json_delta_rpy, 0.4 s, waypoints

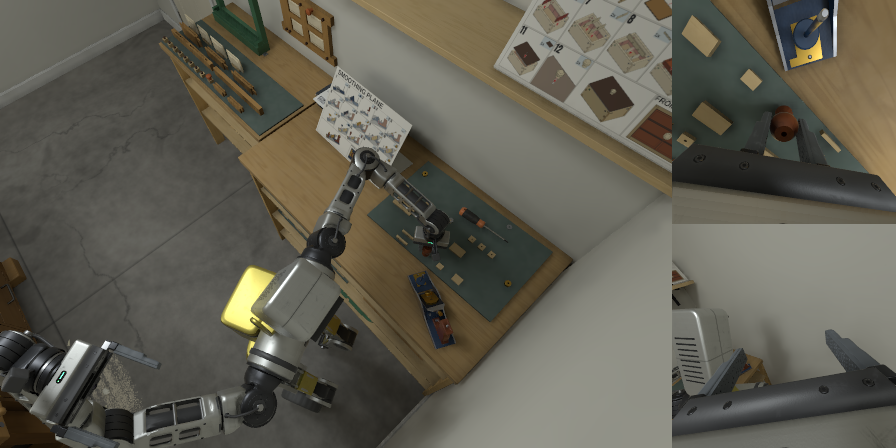R -39 -273 683, 97 6 -24, 8 -99 7, 110. L 324 436 54, 0 0 -100, -99 -14 0, 35. Base. Camera 314 -164 1321, -23 41 -88, 93 37 -7

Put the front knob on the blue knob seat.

{"right": {"position": {"x": -0.2, "y": -0.2, "z": -0.1}}, "left": {"position": {"x": 1.8, "y": -83.5, "z": 78.2}, "rotation": {"roll": 0.0, "pitch": -0.3, "yaw": 26.1}, "grip": 0.23}, "base": {"forward": 0.1, "left": -0.1, "turn_left": 0.0}}
